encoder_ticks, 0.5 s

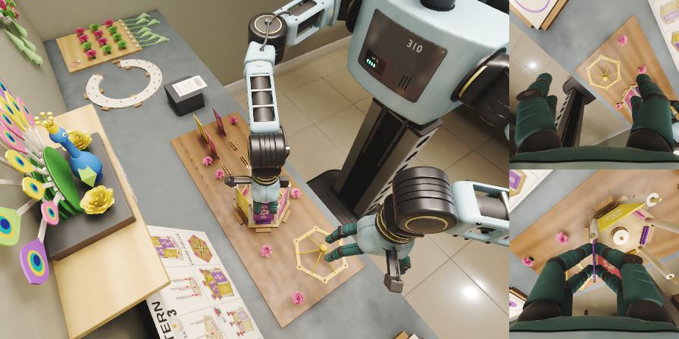R joints 87 -1 -98 61 -89 80 3, 514 56 137, 1 2 -100, -51 -86 -2, 0, tips 18 -7 131, 19 6 132, -19 7 131, -19 -6 131. L joints 101 68 -93 111 -84 94 1, 442 294 249, 0 0 -100, 74 -67 1, 112, tips 19 66 131, 19 -66 131, -19 -66 131, -19 66 131. Torso joints 733. Base. Camera 709 322 789, -30 -47 -83, -85 53 0
3035,2035,936,2738,1036,2962,2079,0,18,-7,131,19,6,132,-19,7,131,-19,-6,131,3192,2822,988,3312,1091,3122,2058,112,19,66,131,19,-66,131,-19,-66,131,-19,66,131,733,0,0,2048

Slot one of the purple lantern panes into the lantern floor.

3027,2029,932,2727,1031,2954,2075,0,18,0,127,19,-6,125,-19,-3,125,-19,5,127,3191,2821,988,3311,1091,3122,2058,112,19,66,131,19,-66,131,-19,-66,131,-19,66,131,733,0,0,2048
